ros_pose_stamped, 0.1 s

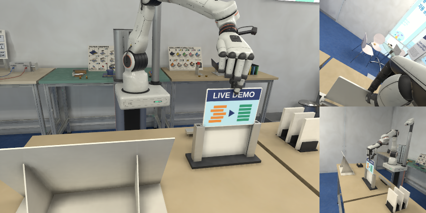R 670 248 305, 9 -4 -99, 97 -24 10, 0, tips 21 55 176, 24 73 178, 9 64 89, -14 60 80, -31 60 72. Base. Camera 1264 -207 502, -89 27 -36, 28 96 3
pose: {position: {x: 0.6704, y: 0.2477, z: 0.3050}, orientation: {x: 0.787, y: 0.615, z: 0.023, w: 0.045}}
gripper: {position: 0.0000}
thumb: {thumb_x: 0.0210, thumb_y: 0.0552, thumb_z: 0.1756}
index: {index_x: 0.0236, index_y: 0.0730, index_z: 0.1780}
middle: {middle_x: 0.0094, middle_y: 0.0636, middle_z: 0.0887}
ring: {ring_x: -0.0144, ring_y: 0.0600, ring_z: 0.0797}
little: {little_x: -0.0311, little_y: 0.0596, little_z: 0.0723}
base: {forward: 0.0000, left: 0.0000, turn_left: 0.000}

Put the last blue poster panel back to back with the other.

pose: {position: {x: 0.6688, y: 0.2483, z: 0.3037}, orientation: {x: 0.782, y: 0.622, z: 0.023, w: 0.045}}
gripper: {position: 0.0003}
thumb: {thumb_x: 0.0263, thumb_y: 0.0914, thumb_z: 0.1592}
index: {index_x: 0.0316, index_y: 0.0363, index_z: 0.1591}
middle: {middle_x: 0.0094, middle_y: 0.0636, middle_z: 0.0886}
ring: {ring_x: -0.0147, ring_y: 0.0603, ring_z: 0.0793}
little: {little_x: -0.0305, little_y: 0.0591, little_z: 0.0726}
base: {forward: 0.0000, left: 0.0001, turn_left: 0.000}
